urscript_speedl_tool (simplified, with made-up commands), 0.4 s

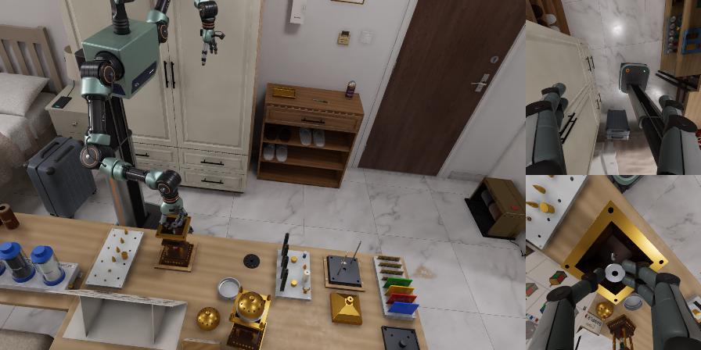R -260 1144 924, 0 100 0, 75 0 66, 22, tips 0 -20 146, 12 20 147, -12 19 147. L -208 796 1754, 0 100 0, -24 0 -97, 126, tips 0 75 145, 12 -74 147, -12 -74 147. Base. Camera 1377, 6 67 74, 100 -9 0

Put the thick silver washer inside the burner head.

right: speedl(in_tool([0.011, -0.003, 0.038, 0.00, 0.00, 0.00]), a=5)
right: rq_move(240)
right: set_thumb([0.000, 0.000, 0.000])
right: set_index([0.000, 0.000, 0.000])
right: set_middle([0.000, 0.002, 0.003])
left: speedl(in_tool([0.001, 0.000, 0.000, 0.00, 0.00, 0.00]), a=5)
left: rq_move(0)
left: set_thumb([0.000, 0.000, 0.000])
left: set_index([0.000, 0.000, 0.000])
left: set_middle([0.000, 0.000, 0.000])
set_base([0.000, 0.000, 0.000])
